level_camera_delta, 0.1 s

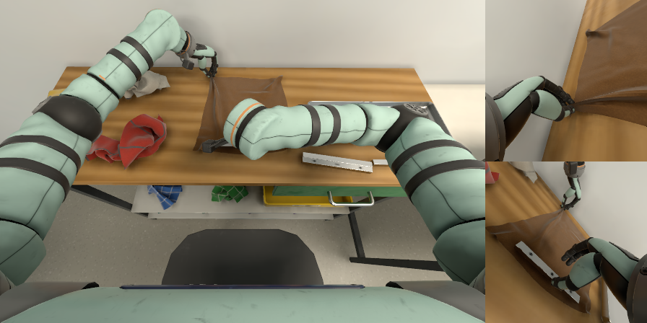R 4 412 268, 0 100 2, -1 -2 100, 36, tips 12 15 105, 18 64 105, 3 63 105. L -107 442 533, 2 100 1, -72 2 -70, 0, tips 12 -36 103, 18 -47 105, 3 -46 104. Base. Head 0 55. Camera 1313, 0 90 43, 100 0 0

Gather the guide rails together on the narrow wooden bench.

R500500506500500500501t500500500i500500500m500499500 L500500506t501490496i499507497m500501499 B496500500 E499500
